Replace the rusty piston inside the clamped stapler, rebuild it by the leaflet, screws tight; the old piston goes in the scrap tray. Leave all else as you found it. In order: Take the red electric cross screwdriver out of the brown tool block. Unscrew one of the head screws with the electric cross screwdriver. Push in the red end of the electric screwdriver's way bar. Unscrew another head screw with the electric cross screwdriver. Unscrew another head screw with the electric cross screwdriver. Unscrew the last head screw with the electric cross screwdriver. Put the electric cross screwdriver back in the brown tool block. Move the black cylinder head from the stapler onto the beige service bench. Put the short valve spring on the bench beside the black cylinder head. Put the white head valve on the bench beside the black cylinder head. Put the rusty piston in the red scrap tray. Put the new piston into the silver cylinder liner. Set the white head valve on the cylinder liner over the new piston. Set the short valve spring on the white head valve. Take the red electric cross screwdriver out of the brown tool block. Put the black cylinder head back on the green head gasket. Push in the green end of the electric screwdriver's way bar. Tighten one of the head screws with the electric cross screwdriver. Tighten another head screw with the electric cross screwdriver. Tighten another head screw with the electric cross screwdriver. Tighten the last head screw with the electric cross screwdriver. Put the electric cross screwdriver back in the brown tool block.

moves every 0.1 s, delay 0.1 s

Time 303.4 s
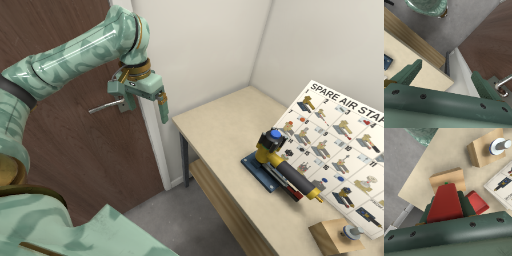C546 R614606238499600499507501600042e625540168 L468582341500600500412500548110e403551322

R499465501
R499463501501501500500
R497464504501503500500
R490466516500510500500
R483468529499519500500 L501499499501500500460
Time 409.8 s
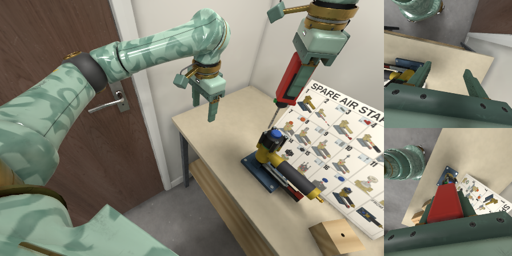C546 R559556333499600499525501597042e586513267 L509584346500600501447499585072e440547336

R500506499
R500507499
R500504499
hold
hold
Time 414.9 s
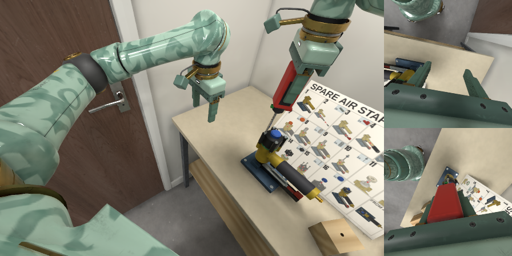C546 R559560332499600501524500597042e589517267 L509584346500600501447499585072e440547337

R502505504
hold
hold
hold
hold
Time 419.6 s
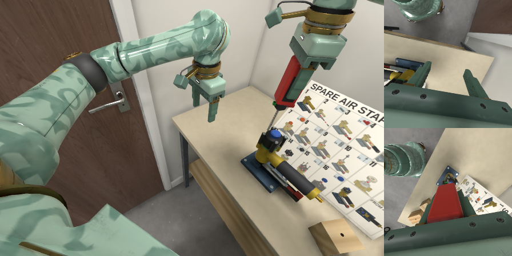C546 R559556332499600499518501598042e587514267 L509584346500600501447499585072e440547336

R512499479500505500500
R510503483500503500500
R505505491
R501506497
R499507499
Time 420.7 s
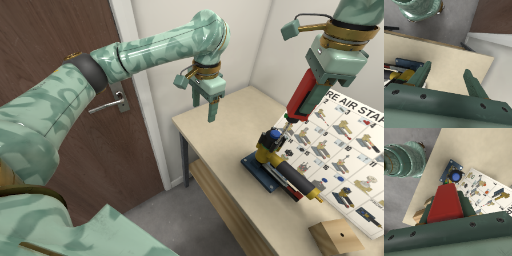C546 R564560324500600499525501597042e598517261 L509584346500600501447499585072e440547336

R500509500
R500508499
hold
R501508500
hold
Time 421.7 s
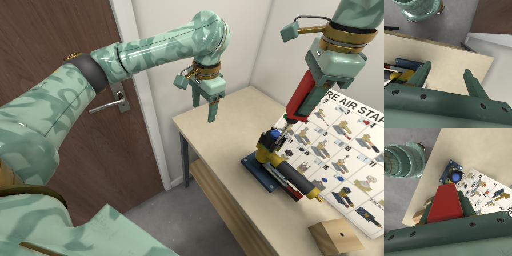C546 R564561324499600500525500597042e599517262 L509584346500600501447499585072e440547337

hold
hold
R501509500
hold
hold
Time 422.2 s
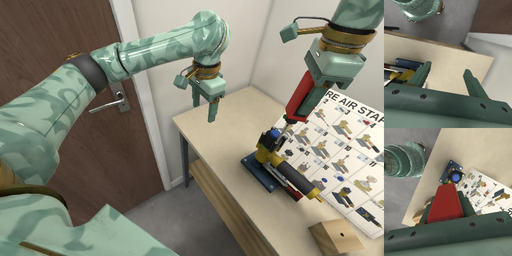C546 R564561324499600500525500597042e599518262 L509584346500600501447499585072e440547337

hold
R500508500
hold
hold
R501508500
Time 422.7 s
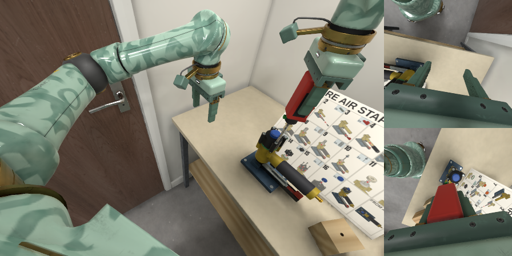C546 R564561324500600500525500597042e599518262 L509584346500600501447499585072e440547337

hold
hold
hold
hold
hold
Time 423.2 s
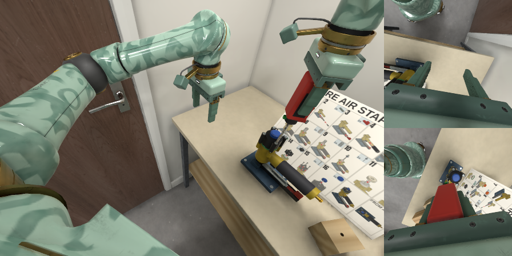C546 R564562324499600500525500597042e599518262 L509584346500600501447499585072e440547337

hold
R501507500
hold
hold
R501504500499498500500
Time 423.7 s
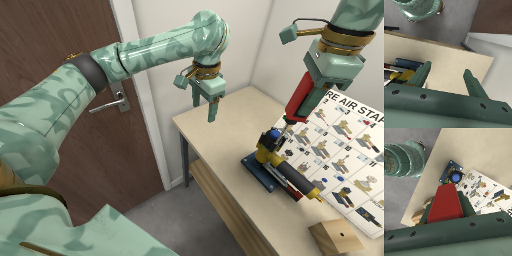C546 R564562324500600500523500597042e599518262 L509584346500600501447499585072e440547337

R501499500499495500500
R500494500499495500500
R500488499
R500484501
R501485504
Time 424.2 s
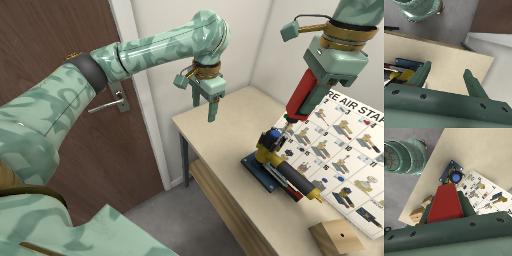C546 R564559324499600499518501598042e597516261 L509584346500600500447499585072e440547336

R503490513500502500500
R505493522500503500500
R506496527501504500500
R505498527501504500500
R504502520
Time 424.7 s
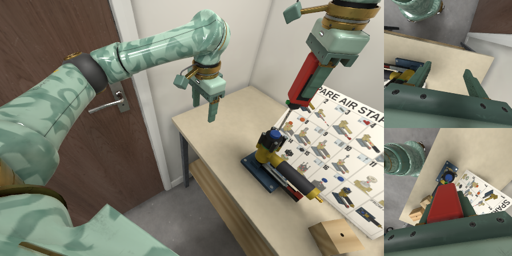C546 R566555332499600499522502598042e589513265 L509584346500600501447499585072e440547336

R503505512500501499500
R502506505
R500505501
R500506500
R500507499
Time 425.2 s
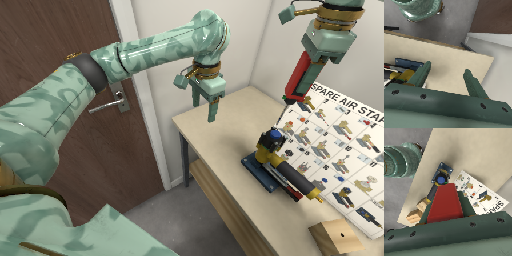C546 R568558339499600498524502597042e582515270 L509584346500600501447499585072e440547336

R500505499
hold
hold
R499504499
R499508499
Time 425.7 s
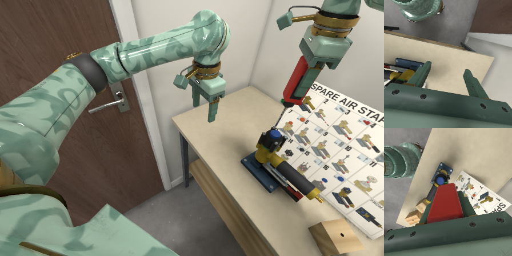C546 R568560339499600499524502597042e583516270 L509584346500600501447499585072e440547336

R500508499
hold
hold
R500508500
hold
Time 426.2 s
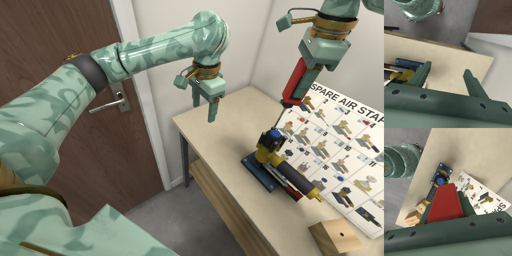C546 R568561339499600500524500597042e584517270 L509584346500600501447499585072e440547337

hold
R501509500499500500500
hold
hold
hold
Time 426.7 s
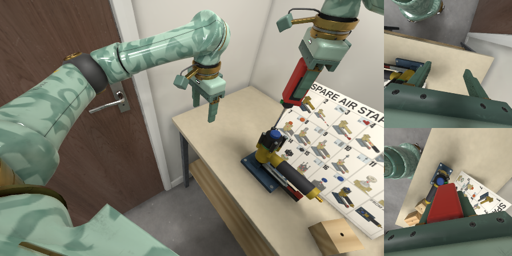C546 R568561339499600500524500597042e584517270 L509584346500600501447499585072e440547337

hold
hold
R500508499
hold
R500508500
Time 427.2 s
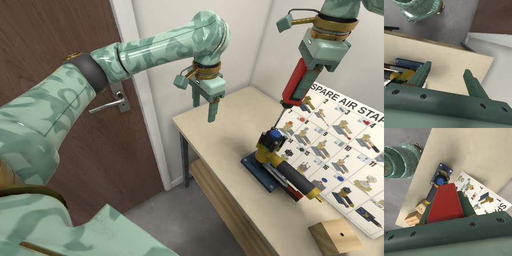C546 R568561339499600500524500597042e584517270 L509584346500600501447499585072e440547337

hold
R500508500
R500508500
hold
hold
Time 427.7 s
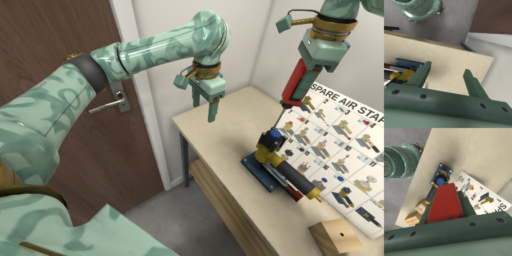C546 R568561339499600500524500597042e584517270 L509584346500600501447499585072e440547337

hold
hold
hold
hold
hold
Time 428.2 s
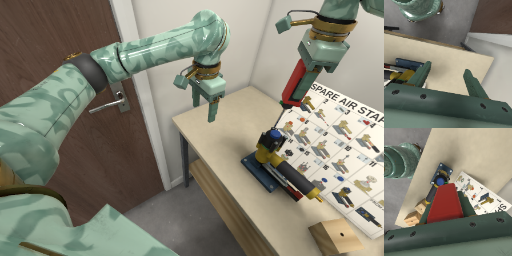C546 R568562339499600500524500597042e584517270 L509584346500600501447499585072e440547337

R501507500
hold
hold
hold
hold
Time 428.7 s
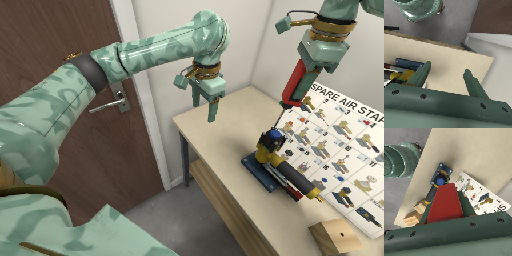C546 R568562339500600500523500597042e584517270 L509584346500600501447499585072e440547337

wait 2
R501507500499502500500
R501506500499501500500
R500503500499497500500
R500497500499495500500
R500487499499496500500
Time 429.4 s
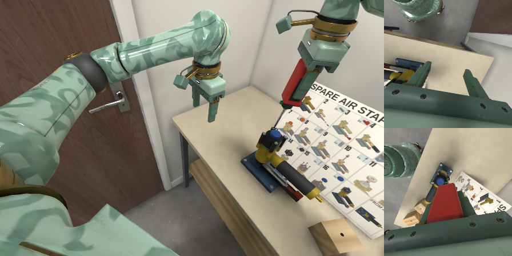C546 R568562339499600500522501597042e584517270 L509584346500600501447499585072e440547337

R501477496
R504476488
R510484478e527493484
R518496464500499500500
R523505455
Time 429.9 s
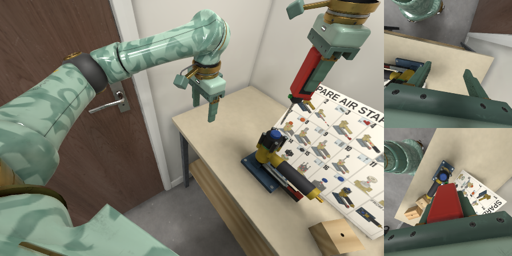C546 R569554336499600499518501598042e588513266 L509584346500600501447499585072e440547336

R523511450
R522513449499499500500
R523514450
R523513450
R523514450499499501500
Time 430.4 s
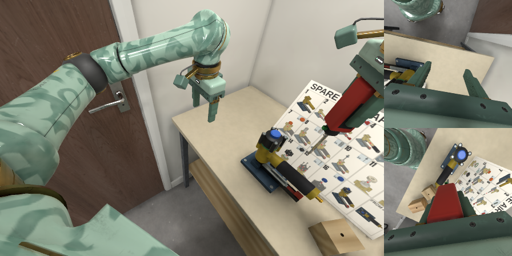C546 R582559309500600500516500599042e614517246 L509584346500600500447500585072e440547336

R523514450
R523514450499499500500
R523513451
R523513451499499500500
R523514450
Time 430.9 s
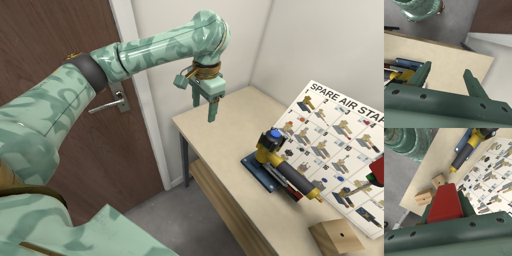C546 R594567283500600500514500599042e628523220 L509584346500600500447500585072e440547336

R523514450
R523513450499499500500
R523513450
R522514451500499500500
R522516453
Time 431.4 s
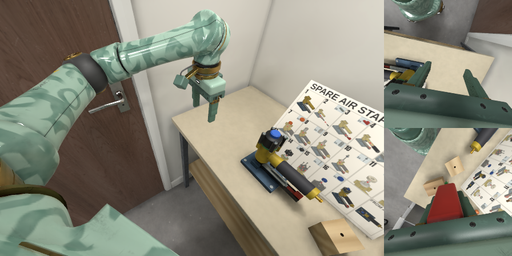C546 R607575257500600499513501599042e631530191 L509584346500600500447500585072e440547336

R519516458499499500500
R514517469
R509515481
R504508491
hold
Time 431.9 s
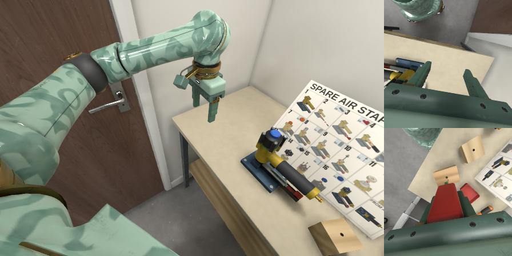C546 R615584239499600499512501599042e625538169 L509584346500600501447499585072e440547337

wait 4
R500499500
hold
hold
R497502500
R495507500
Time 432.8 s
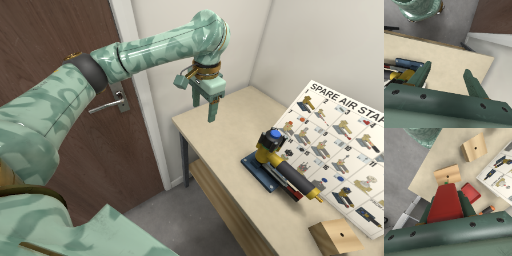C546 R616584238499600499512501599042e625538168 L509584346500600501447499585072e440547336

R496515500
R499522500
R500531500
R500536500
R499534499
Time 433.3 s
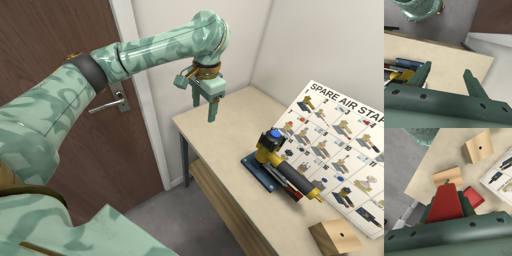C546 R615597239499600499512501599042e625539168 L509584346500600501447499585072e440547336

R499526499
R499514499
hold
hold
hold
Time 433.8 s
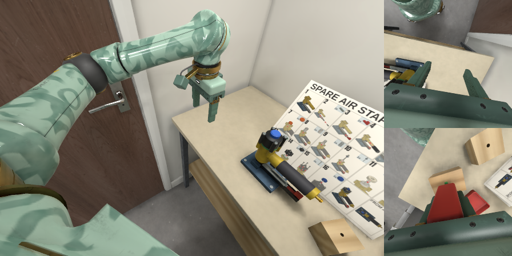C546 R614606239499600499512501599042e625540168 L509584346500600501447499585072e440547336

R500500500500500500524
hold
hold
hold
R500498499
R500489500
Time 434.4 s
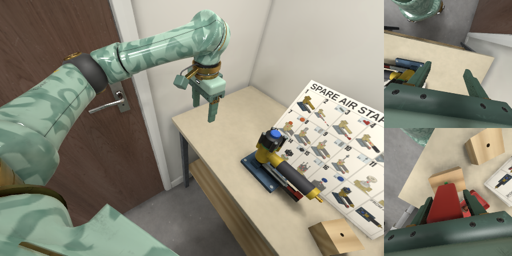C546 R614606239499600499512501599066e625540168 L509584346500600501447499585072e440547336

R500478500
R500469500
R499465500
R499464500
R498464501
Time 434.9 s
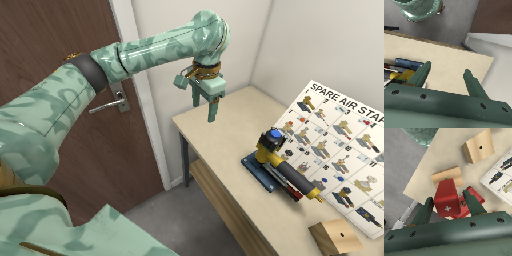C546 R615594239500600499512501599066e625539167 L509584346500600501447499585072e440547336

R493464509
R488465518
R485473522
R486484520
R491492512
